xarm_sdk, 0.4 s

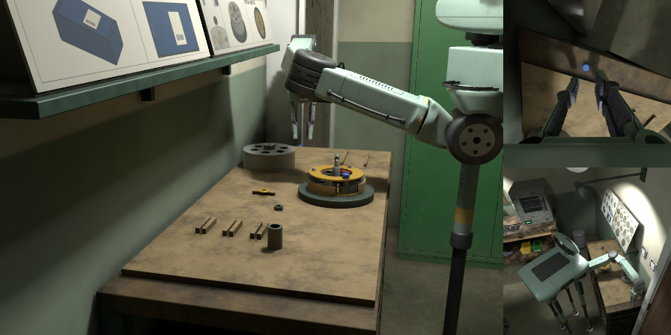R 390 -520 913, 0 1 -100, -97 26 0, 28. Camera 996 931 1244, -29 -92 -27, -95 30 -1
arm.set_servo_cartesian([390.0, -519.8, 912.9, 179.8, 0.3, -105.0])
arm.set_gripper_position(198)

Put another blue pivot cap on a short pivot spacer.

arm.set_servo_cartesian([390.0, -530.9, 904.1, 179.9, 0.1, -105.0])
